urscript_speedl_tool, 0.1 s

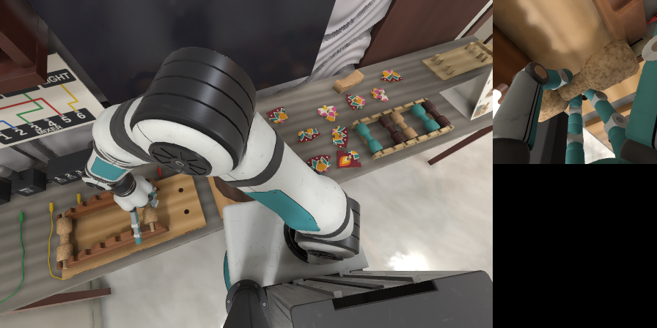R -326 717 204, 0 100 -1, 94 1 35, 20, tips 0 -18 146, 114 -37 128, 10 15 152, -10 15 152, -117 -38 125. Base. Camera 843, 0 90 44, 100 0 0

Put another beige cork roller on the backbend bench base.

speedl(in_tool([-0.001, 0.003, 0.027, 0.00, 0.00, 0.00]), a=5)
rq_move(245)
set_thumb([0.000, 0.000, 0.000])
set_index([0.000, 0.000, 0.000])
set_middle([0.000, 0.000, 0.000])
set_ring([0.000, 0.000, 0.000])
set_little([0.000, 0.000, 0.000])
set_base([0.000, 0.000, 0.00])
